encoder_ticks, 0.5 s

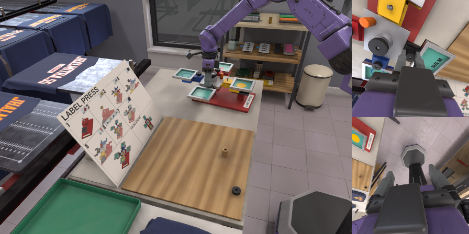R joints 128 20 89 101 89 115 -136, 359 11 389, 0 0 -100, 0 -100 0, 94. L joints 130 17 -21 83 22 -53 -139, 524 473 117, 0 1 -100, -85 52 0, 24. Torso joints 766. Base. Camera -416 963 693, 76 -27 -59, -35 -93 -4
3506,2271,3057,3201,3064,3360,505,94,3530,2238,1812,2990,2293,1445,470,24,766,0,0,2048

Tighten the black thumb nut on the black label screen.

3506,2271,3057,3201,3064,3360,505,94,3531,2240,1814,2992,2289,1445,461,36,766,0,0,2048
